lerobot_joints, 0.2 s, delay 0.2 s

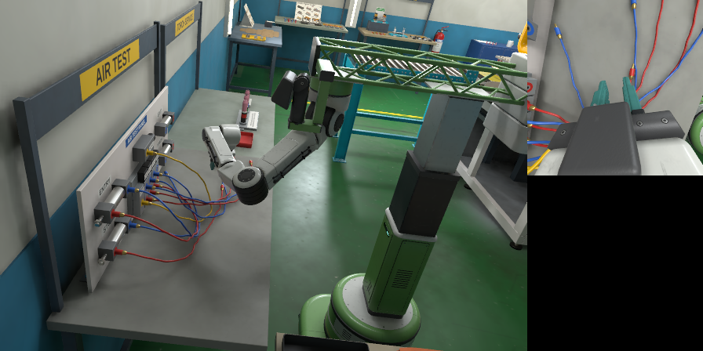R joints -55 65 97 121 -63 -67 -2, 706 -162 142, 22 -45 -86, -90 -43 -1, 28. Torso joints 522. Base. Camera 545 1331 953, -2 -87 -49, -99 -4 12
{"j1.pos": -54.9, "j2.pos": 65.1, "j3.pos": 97.1, "j4.pos": 121.3, "j5.pos": -63.5, "j6.pos": -66.8, "j7.pos": -1.8, "grip.pos": 30, "t1.pos": 521.9, "forward.pos": 0.0, "left.pos": 0.0, "turn_left.pos": 0.0}

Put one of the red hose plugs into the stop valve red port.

{"j1.pos": -49.8, "j2.pos": 61.7, "j3.pos": 104.1, "j4.pos": 113.7, "j5.pos": -65.7, "j6.pos": -60.1, "j7.pos": 15.5, "grip.pos": 30, "t1.pos": 522.0, "forward.pos": 0.2, "left.pos": 0.0, "turn_left.pos": 0.0}
